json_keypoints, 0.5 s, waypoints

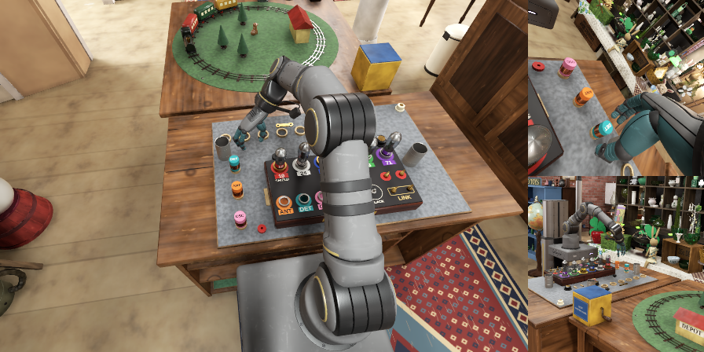R 514 107 150, 0 -1 -100, -32 95 0, 46, tips 13 10 104, 18 69 106, 3 68 105. Base. Head -9 56. Camera 10 148 725, 55 -8 -83, -15 -99 0
{"arm": {"points": [514.0, 107.8, 270.2, 524.3, 75.9, 150.4, 503.5, 138.4, 150.1], "thumb": [12.8, 10.1, 104.4], "index": [18.1, 68.5, 105.7], "middle": [3.4, 68.5, 105.2]}, "base": [0.0, 0.0, 0.000], "head": [-0.150, 0.980]}

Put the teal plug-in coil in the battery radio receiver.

{"arm": {"points": [520.1, 165.9, 217.7, 536.0, 137.1, 97.6, 503.3, 194.7, 97.8], "thumb": [12.6, 9.9, 104.4], "index": [18.1, 69.3, 105.7], "middle": [3.4, 68.6, 105.2]}, "base": [0.1, 0.2, 0.000]}
